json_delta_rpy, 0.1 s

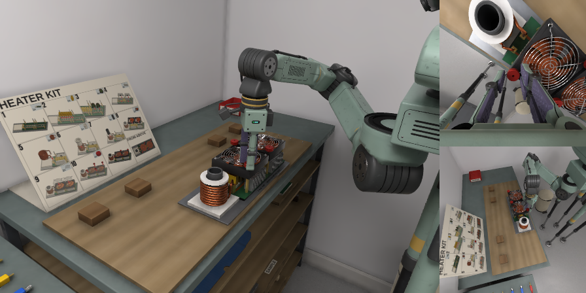R 531 60 131, 0 1 -100, 61 -79 0, 30. Base. Camera 183 724 514, 50 -75 -42, -82 -57 4

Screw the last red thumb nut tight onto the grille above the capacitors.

{"arm": {"position": {"x": -0.2, "y": 0.3, "z": 0.2}, "rotation": {"roll": 0.0, "pitch": 0.0, "yaw": 0.3}}}
